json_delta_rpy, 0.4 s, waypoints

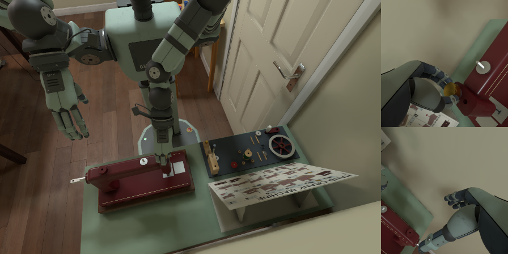R 438 -186 478, 0 0 -100, 100 0 0, 81, tips 13 -10 103, 18 89 104, 3 90 105, -11 90 102. L 473 -35 253, 2 -2 -100, -98 18 -2, 21, tips 12 -22 104, 20 -55 105, 5 -55 105, -8 -36 47. Base. Camera 750 -7 849, -52 13 -85, 24 97 0

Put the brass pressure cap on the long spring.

{"right": {"position": {"x": -0.1, "y": -0.3, "z": 0.0}}, "left": {"position": {"x": -0.9, "y": 0.1, "z": -3.5}, "grip": 0.08, "thumb": {"thumb_x": 1.1, "thumb_y": -13.8, "thumb_z": -3.9}, "index": {"index_x": -1.2, "index_y": 7.3, "index_z": -2.0}, "middle": {"middle_x": -0.2, "middle_y": 5.5, "middle_z": -2.1}, "ring": {"ring_x": 0.0, "ring_y": 0.4, "ring_z": 0.3}}, "base": {"forward": -0.1, "left": 0.0, "turn_left": 0.0}}
